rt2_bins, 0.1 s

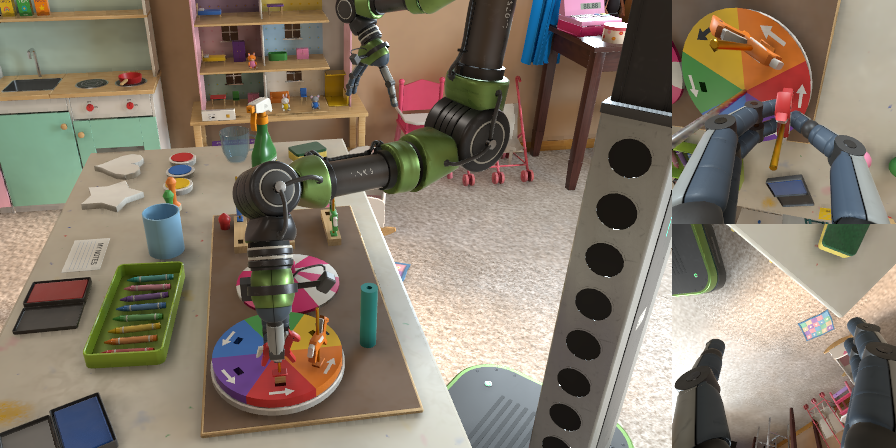R 650 -239 176, 2 0 -100, 100 0 2, 126, tips 0 -75 146, 12 74 147, -12 74 147. L 173 610 111, 9 -9 -99, -72 68 -12, 6, tips 0 13 144, 12 -11 146, -12 -10 146. Base. Camera -336 1076 707, 56 -66 -50, -76 -65 0

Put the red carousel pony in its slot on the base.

0 128 128 128 128 128 128 0 128 128 128 128 128 128 128 128 128 128 129 126 128 128 128 255 128 128 128 128 128 128 128 128 128 128 128 128
